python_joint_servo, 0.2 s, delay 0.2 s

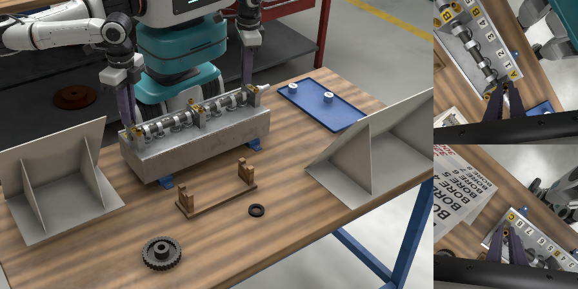R joints 106 92 -94 136 -82 98 -160, 286 -357 171, 2 0 -100, -41 91 -1, 12. L joints 94 18 -85 115 97 -94 159, 329 21 171, 0 0 -100, -88 48 0, 12. Torso joints 376. Base. Camera 1321 -900 995, -61 49 -62, 63 78 0
right.servo_j([1.846, 1.612, -1.637, 2.380, -1.439, 1.711, -2.790])
right.gripper.move(0.012)
left.servo_j([1.646, 0.318, -1.477, 2.015, 1.687, -1.647, 2.774])
left.gripper.move(0.012)
torso.move(0.376)
base.move(0.000, 0.000, 0.000)

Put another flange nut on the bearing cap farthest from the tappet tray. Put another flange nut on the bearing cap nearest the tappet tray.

right.servo_j([1.839, 1.613, -1.640, 2.389, -1.444, 1.705, -2.783])
right.gripper.move(0.000)
left.servo_j([1.646, 0.317, -1.477, 2.014, 1.686, -1.647, 2.773])
left.gripper.move(0.000)
base.move(0.000, 0.000, 0.001)
